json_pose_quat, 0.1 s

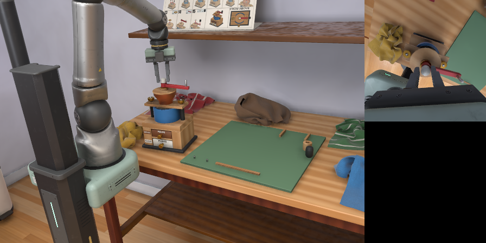R 384 -38 281, -1 -1 -100, 51 -86 0, 28. Base. Camera -669 -827 649, 76 52 -39, 53 -84 -8
{"arm": {"position": [0.384, -0.038, 0.281], "rotation": [0.002, 0.965, 0.263, -0.006], "gripper": 0.028}, "base": [0.000, 0.000, 0.000]}

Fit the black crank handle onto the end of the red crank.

{"arm": {"position": [0.384, -0.038, 0.289], "rotation": [0.002, 0.965, 0.260, -0.006], "gripper": 0.036}}
